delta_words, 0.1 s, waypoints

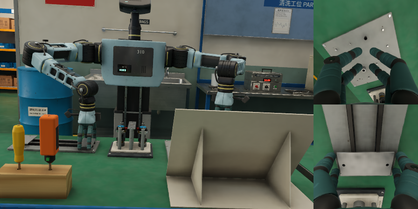R -267 398 1147, 0 100 0, -4 0 100, 112, tips 18 -64 131, 19 64 131, -19 64 131, -19 -64 131. L 274 290 1111, 0 100 0, -37 0 -93, 13, tips 18 15 132, 19 -15 131, -19 -15 131, -19 15 131. Base. Camera 415, 1 19 98, 100 -5 0

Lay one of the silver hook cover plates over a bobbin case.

R right 0 tipaway 0 close 9t500505500i500495500m500495500r500505500 L right 1 close 1t500500500i500500499m500500500r500500500 B500500500
